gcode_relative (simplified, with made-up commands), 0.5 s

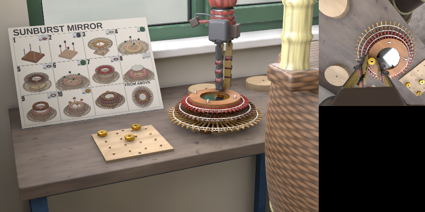R 498 104 110, 0 0 -100, -78 63 0, 23. Camera -647 569 474, 92 -23 -33, -25 -97 -3

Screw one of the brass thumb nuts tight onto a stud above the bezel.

G91 G1 X0.0 Y0.0 Z0.0 A0.1 B0.4 C-18.5 S17.5
